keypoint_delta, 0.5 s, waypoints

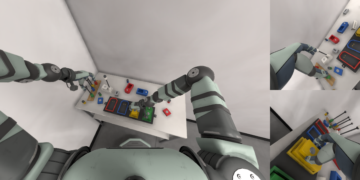R -2 693 268, 1 100 -1, -96 1 27, 38, tips 12 13 105, 20 64 105, 5 64 105, -8 36 47. L -271 422 326, -1 100 0, -43 0 -90, 68, tips 12 1 104, 20 -79 105, 6 -79 105, -8 -34 55. Base. Head 0 56. Camera 1555, 0 83 56, 100 0 0

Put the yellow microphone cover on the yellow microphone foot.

R500503500506499498497499501t500499500i500501500m500501500r500500500 L500500500502501505498501497t500500500i500500500m500500500r500500500 B500500500
